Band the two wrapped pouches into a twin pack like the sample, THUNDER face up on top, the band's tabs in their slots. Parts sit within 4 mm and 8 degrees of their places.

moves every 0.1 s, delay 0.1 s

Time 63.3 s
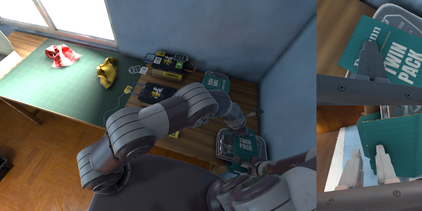C557 R593676284506597522528477593021e577552264 L603673323559581501501500400000e523579302

R502502502503499499500 L500490501495501500500
R501501501502499499500 L502492504491503500500
L503497507488505499500
L504501510486505499500
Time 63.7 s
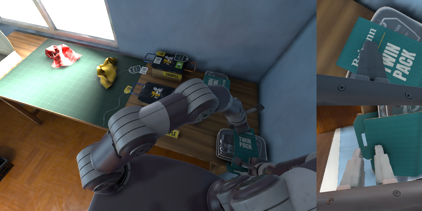C557 R594677284507596525526474593021e577554263 L604670325559580489497489401000e523579307

L504503512485505499500
L504504511486505499500
L504504510488505499500
L503502507490504499500
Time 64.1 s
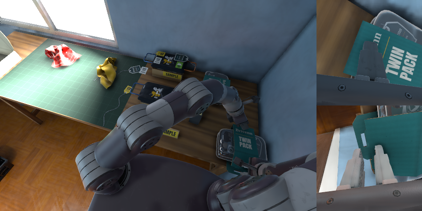C557 R594677284507596525526474593021e577554263 L606672329558576469490469405000e524590316

L501501505493503500500
L500500502
L499499500499500499500
L499499499
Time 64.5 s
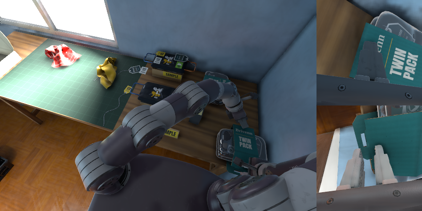C557 R594677284507597525526474593021e577554263 L607673331557573463488463408000e524595319

hold
hold
hold
L499499499500500500540
L499499499500500500540
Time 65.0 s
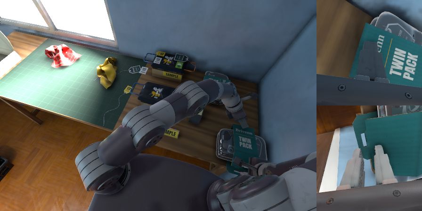C557 R594677284507597525526474593021e577554263 L607673331557573463488463408000e524595319

L499499499500500500531
hold
L499498500
hold
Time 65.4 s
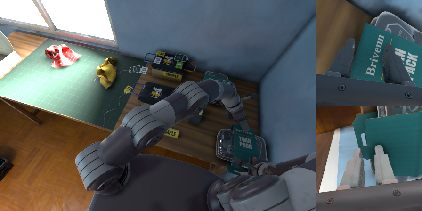C557 R594677284507597525526474593021e577554263 L607673331557573463488463408046e524595319

L499501499
L498506498
R499500499 L498507496
Re505501502 L497504494
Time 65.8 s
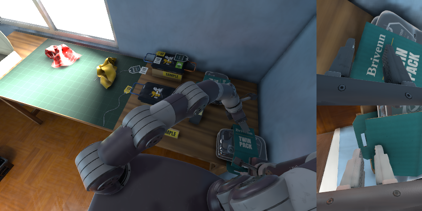C557 R594677284507597525526474593021e577554263 L607675330557573463488463408046e524596319

R499504499 L497501493
R499510499501500500500e509510503 L497499495
R499514499502500499500 L498500496
R499515499502500499500e511515502 L498499496
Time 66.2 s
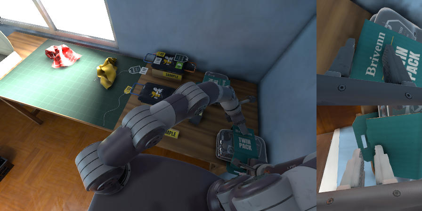C557 R594681284507596526526473593021e580558264 L606676328557573463488463408046e525595318

R499514499502500499500 L498498496
R499514498 L498499496
R499510498501500500500
hold
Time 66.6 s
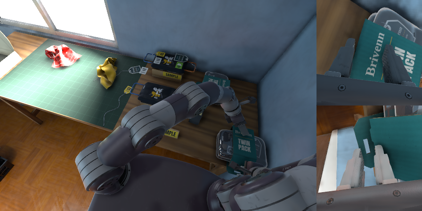C557 R595687284508596528526471592021e583563264 L606676327557573463488463408046e525595317

hold
hold
R499505497e507505501
R498510495500499500500e510510500 Le500500500
R498512496
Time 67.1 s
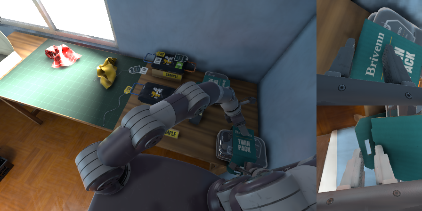C557 R595688283508596528526471592021e584564264 L606676327557573463488463408046e525595317

R499511499e508512501 Le500499500
R500508502e507510504 Le501499500
R501505504
R501502506 L499498498
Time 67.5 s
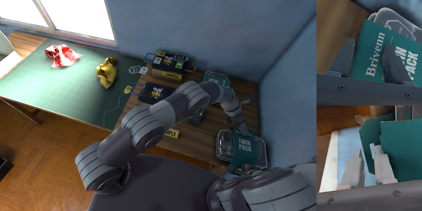C557 R595693283507596528525471592021e588569265 L606676327557573463488463408046e525594317

R501500506 L498498496
R502499507 L498499496
R502499507 L498500496
R502499508 L498500496
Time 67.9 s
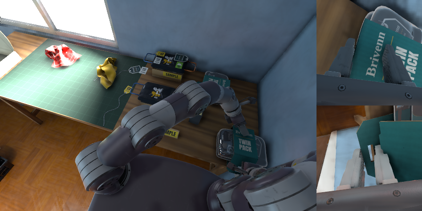C557 R595694285507596528525471592021e588569267 L606675327557573463488463408047e525593317

R502499508 L498501495
R502499506
hold
hold
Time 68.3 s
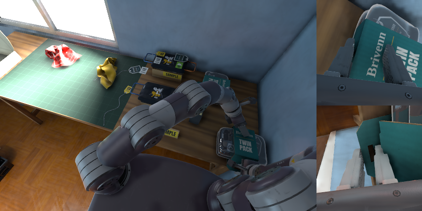C557 R596694288507596528525471592021e588570269 L606675326558573463488463408047e525592317

hold
L498502497
L498503495
L497503494
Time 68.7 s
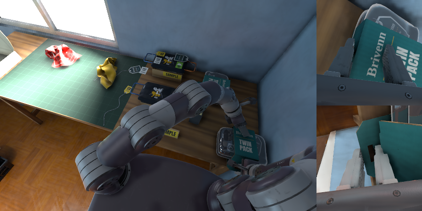C557 R596694288507596528525471592021e588570269 L606675326558573463488463408048e525592317

L497503494
L497503494
L498503494
hold
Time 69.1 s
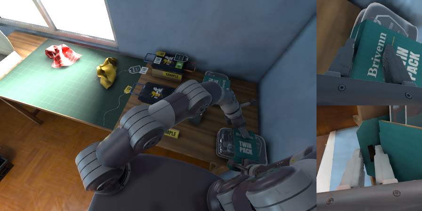C557 R596694288507596528525471592021e588570269 L605675324558573463488463408047e525591316

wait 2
L498504498
hold
L499505500
L499505501
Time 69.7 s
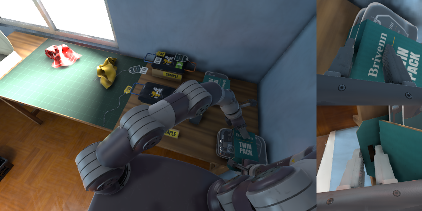C557 R596694288507596528525471592021e588570269 L605675323558573463488463408047e525591316

L499505503
L500505503
L499504502
hold
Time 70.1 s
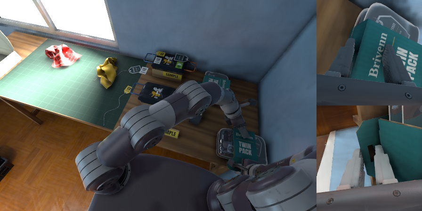C557 R596694288507596528525471592021e588570269 L605676325557573463488463408047e525593316

hold
R500495499 L499502500
R499490498500499500500 L499502501
R500487499499499500500 L499503502
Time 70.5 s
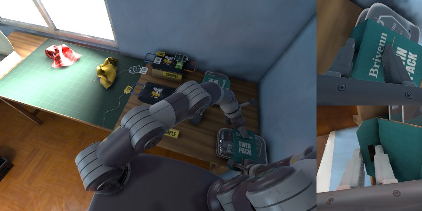C557 R596693288507596528525471592021e587568268 L605676325557573463488462408047e525593317

R500488500497500500500 L499503502
R501491502497500500500
R500493503497500501500 L499501501
R501496504
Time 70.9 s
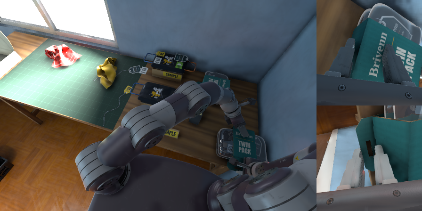C557 R596689288507597524525475594021e586564270 L605676326557573463488462408046e525594317

R500499504
R500500503
R500501503
R500501503
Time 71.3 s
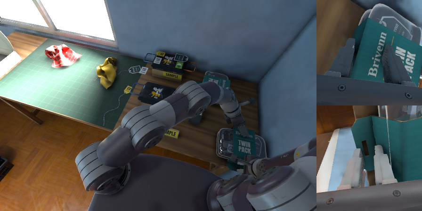C557 R597688289506597523525476594020e586564271 L606676326557573463488463408046e525594317

R501502504
hold
hold
hold
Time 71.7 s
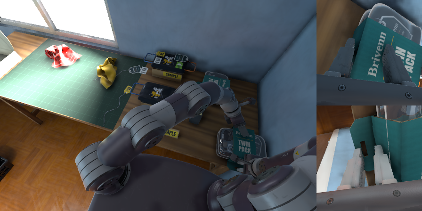C557 R597688290506597523525476594020e587564272 L606676326558573463488463408047e525594317

L499501497
L498501496
hold
R500502503 L498502496
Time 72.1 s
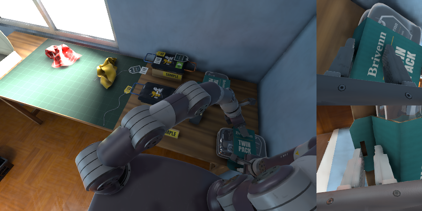C557 R597688290506597523525476594020e587564272 L606676326558573464488464408047e525593317

hold
hold
hold
R499494497
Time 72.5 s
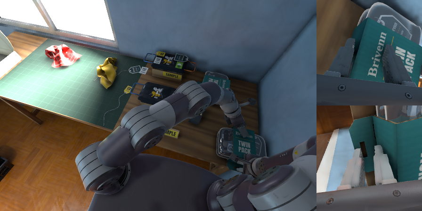C557 R597689290506597523525476594020e586564272 L605676326558573464488464408047e525593317

R497488493
R496480491
R497475492
R499469496
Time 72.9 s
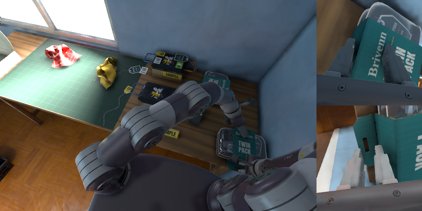C557 R596682287506597524525476594021e584557268 L605676325557573463488463408047e525593316

R501466503
R503477514
R505492522
R504505517
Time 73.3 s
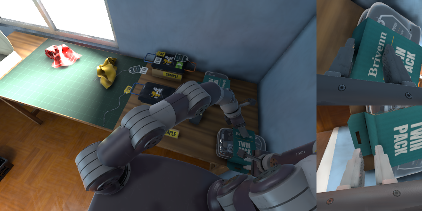C557 R597673292506597523525476594021e583549271 L605676325557573463488463408047e525593316

R501510507
R499510500
R499508499
hold
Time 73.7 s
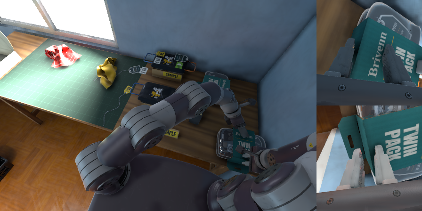C557 R598676295506597524525475594021e584552273 L605676325557573463488463408047e525593317

hold
hold
R499495499499500500539 L500494501
R499483498 L499486504
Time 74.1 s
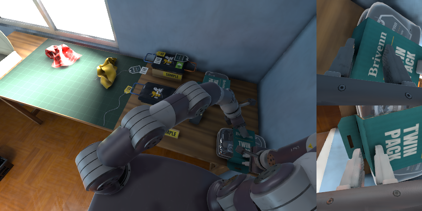C557 R598675294506597524525475594036e583551272 L605676325557573463488463408046e525593316

R499467495 L496476509503499500500
R496458491 L489471511505498500500
R496462491 L480468513508497500500
R497473492 L473467514510495501500
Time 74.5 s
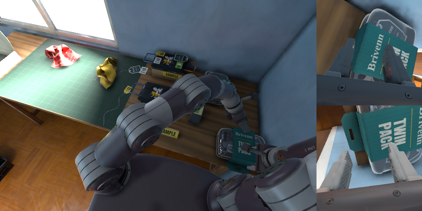C557 R597662292506597524525475594060e580541269 L603667329558575468490467406046e522586316

R499486495 L471469513511495501500
R499494497 L473472512511495501500
L480479510508497501500
L486486507505498501500
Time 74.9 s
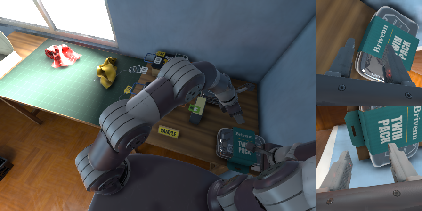C557 R597657291506597524525475594060e574536264 L592655335559579483497482402046e514569313

L492492503503499501500
hold
hold
hold
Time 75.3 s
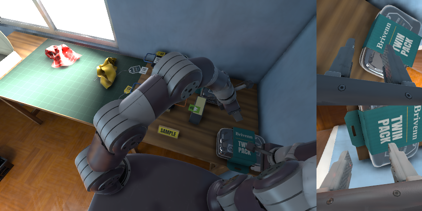C557 R597657291506597524525476594060e574536264 L590652336559580487498485401046e511564311

hold
hold
hold
hold
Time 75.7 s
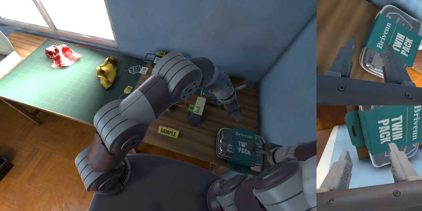C557 R597657291506597524525476594060e573536264 L590652336559580487498485401046e511564311

hold
hold
hold
hold
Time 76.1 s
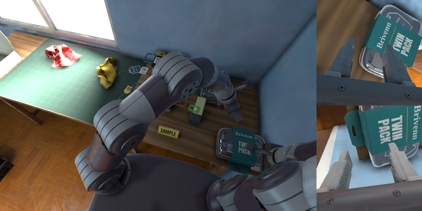C557 R597657291506597524525476594060e573536264 L590652336559580487498485401046e511564311

done
